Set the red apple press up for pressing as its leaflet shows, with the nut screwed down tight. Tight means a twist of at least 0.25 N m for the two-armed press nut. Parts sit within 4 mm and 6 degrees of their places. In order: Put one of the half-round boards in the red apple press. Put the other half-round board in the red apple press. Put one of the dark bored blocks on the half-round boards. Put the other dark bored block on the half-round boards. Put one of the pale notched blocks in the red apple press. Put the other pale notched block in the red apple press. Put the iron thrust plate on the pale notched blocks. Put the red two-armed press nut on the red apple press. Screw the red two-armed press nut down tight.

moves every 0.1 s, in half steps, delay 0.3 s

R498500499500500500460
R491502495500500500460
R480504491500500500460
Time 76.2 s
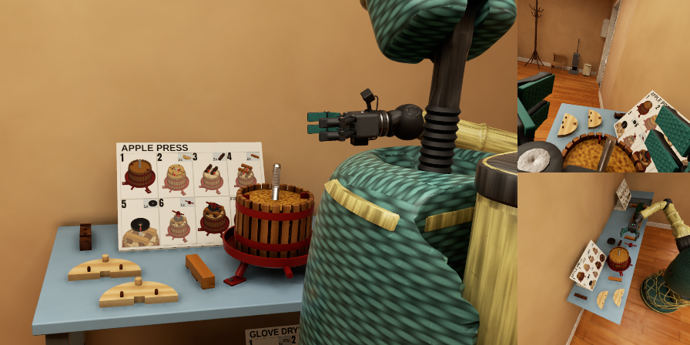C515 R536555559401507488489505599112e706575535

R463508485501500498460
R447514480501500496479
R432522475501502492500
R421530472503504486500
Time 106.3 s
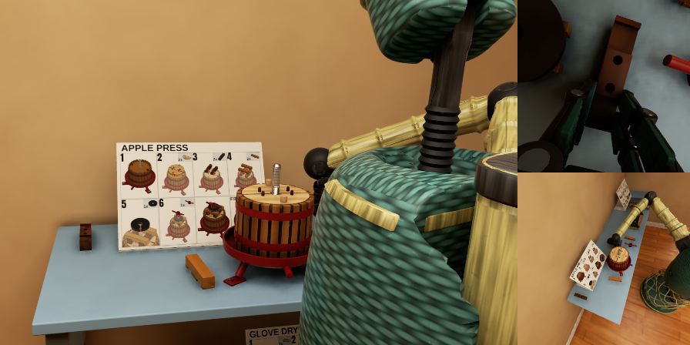C515 R563641597528596506519500402029e653539567

R483408494501480498500e508468484
R478398491501472498500e502462482
R470398488500466500500e497460482
R467404485498462499500e495462484
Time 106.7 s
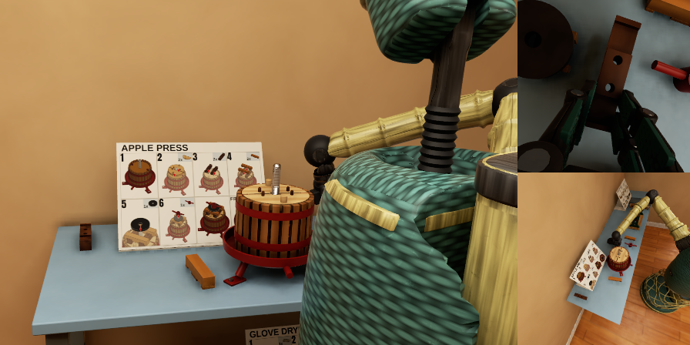C515 R562630596528596507523500403029e655536564

R466410482498462499500e492464487
R464416482501462498500e489468488
R463422479500462500500
R461428477500462500500
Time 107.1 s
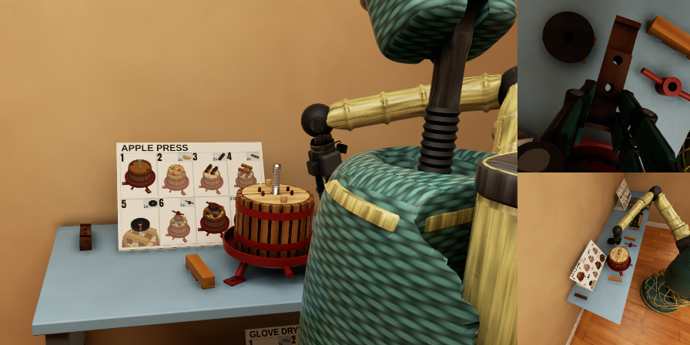C515 R556608594525596513546500411029e655528561

R460430474500462500500
R456434473500462500500e484474492
R455438470500462500500e483478494
R453440470500462500500e481476494
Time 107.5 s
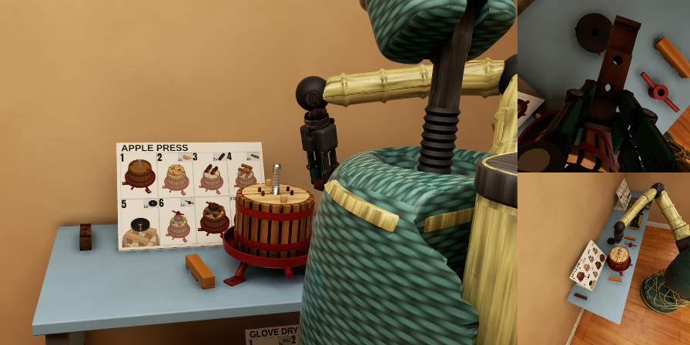C515 R548591590521596520570500428029e653521558

R451442465500462500500e479476493
R447446461499464502500
R444452458499464502500
R443458456500462500500
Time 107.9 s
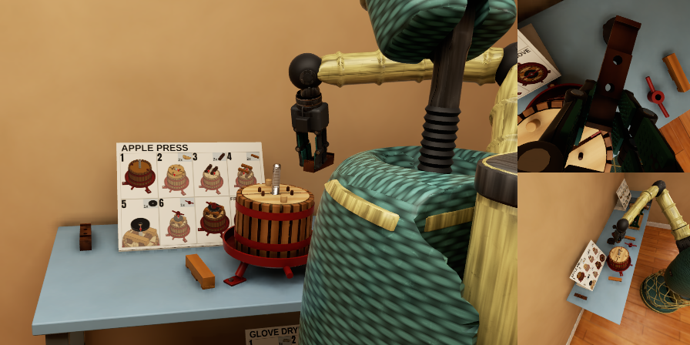C515 R539578584514596526587500451029e649515556

R437468449500462500500e462480500
R432478444499462502500e458486505
R432500437497462501500e453488508
R435522434498462499500e453494510
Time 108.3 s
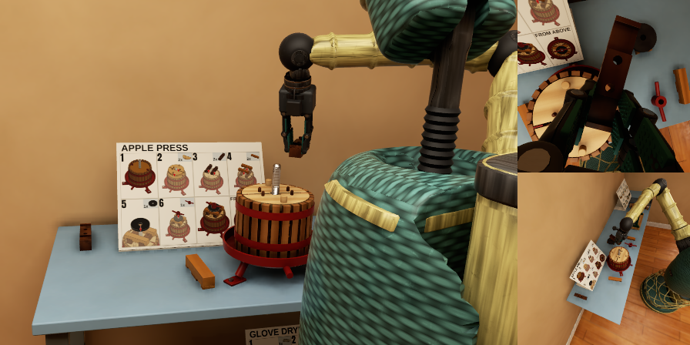C515 R527567575507596529597500477029e643509554

R451548439500466500500e463506515
R470568450499470502500e479518518
R490572467499476502500e496524520
R502564482499484502500e504528518
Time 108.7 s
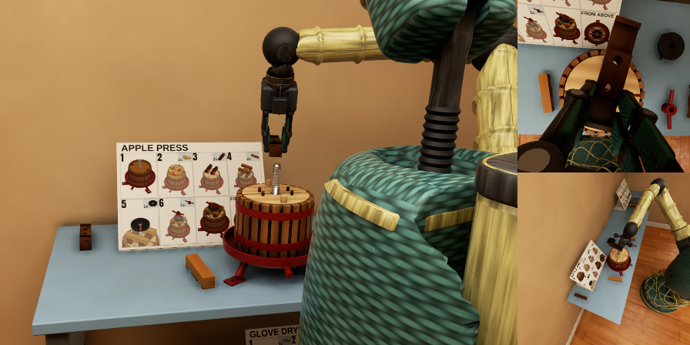C515 R513566562499596529600500505029e632506556

R504550493497492501500
R505536497
R503518499500500500500
R501506498
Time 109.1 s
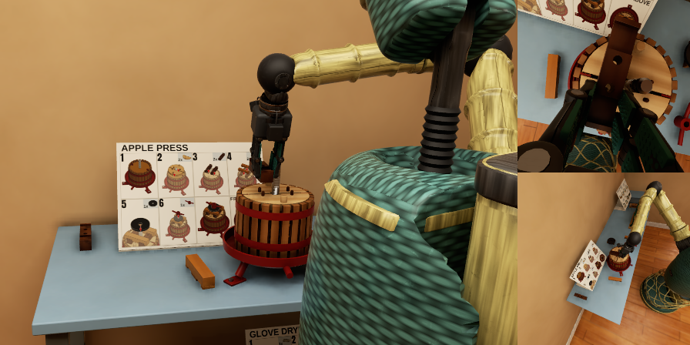C515 R509580554493595529597500523029e630510560

hold
hold
hold
hold
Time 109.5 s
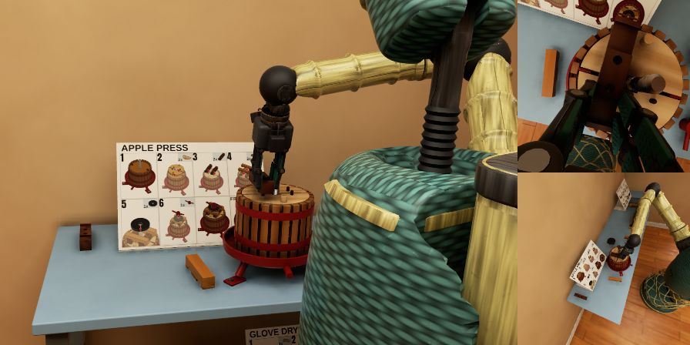C515 R509585554492596528597501524029e630512561

hold
R500500500
hold
R501500498
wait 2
R500504500
R501508498503500499500
R501510498
